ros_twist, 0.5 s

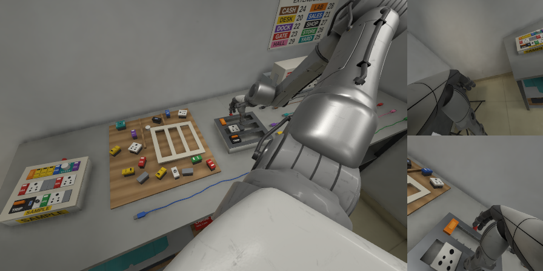R 381 -698 84, 4 -2 -100, 82 -58 4, 74, tips 11 5 134, 26 96 136, 7 96 135, -11 44 69. L 407 560 310, 0 0 -100, -100 0 0, 104, tips 9 10 133, 25 -112 135, 6 -113 135, -11 -113 131. Base. Head -52 46. Camera 102 -66 642, 42 -55 -72, -79 -61 0

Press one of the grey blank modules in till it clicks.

right_twist: {linear: {x: 0.003, y: 0.001, z: -0.039}, angular: {x: 0.00, y: 0.00, z: 0.00}}
right_gripper: {position: 0.075}
right_thumb: {thumb_x: 0.001, thumb_y: 0.002, thumb_z: 0.000}
right_index: {index_x: 0.000, index_y: 0.000, index_z: 0.000}
right_middle: {middle_x: 0.000, middle_y: 0.000, middle_z: 0.000}
right_ring: {ring_x: 0.000, ring_y: 0.000, ring_z: 0.000}
left_twist: {linear: {x: -0.001, y: 0.003, z: -0.001}, angular: {x: 0.00, y: 0.00, z: 0.00}}
left_gripper: {position: 0.104}
left_thumb: {thumb_x: 0.000, thumb_y: 0.000, thumb_z: 0.000}
left_index: {index_x: 0.000, index_y: 0.000, index_z: 0.000}
left_middle: {middle_x: 0.000, middle_y: 0.000, middle_z: 0.000}
left_ring: {ring_x: 0.000, ring_y: 0.000, ring_z: 0.000}
cmd_vel: {linear: {x: 0.000, y: 0.000}, angular: {z: 0.000}}
head: {pan: 0.00, tilt: 0.00}
